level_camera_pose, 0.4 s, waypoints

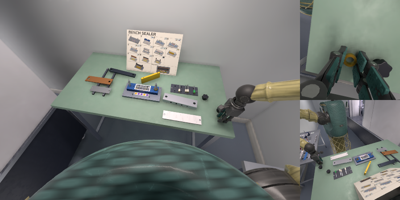R 440 663 348, 0 100 0, 19 0 98, 25. Base. Head -3 54. Camera 695, 0 81 59, 100 0 0
R610666337500600500519500598025 B500500500 E500500

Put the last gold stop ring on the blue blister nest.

R595653343501600499519501598019 E501499
